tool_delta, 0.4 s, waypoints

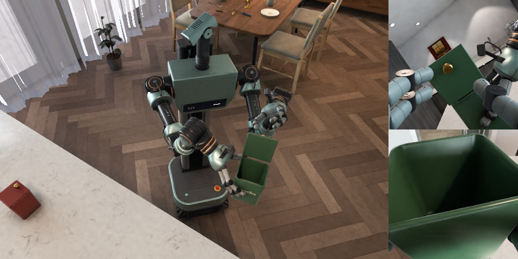R 168 739 468, 74 50 -46, -53 0 -85, 87, tips 0 -52 147, 12 52 148, -12 53 147. L 235 625 608, -46 -22 -86, -76 59 26, 44, tips 0 31 145, 12 -30 146, -12 -30 147. Camera 1073, 0 73 68, 100 0 0

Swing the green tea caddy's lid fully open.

R500501499500500500485t500523498i500493501m500482500 L501501492500500500501t500500500i500500500m500500500
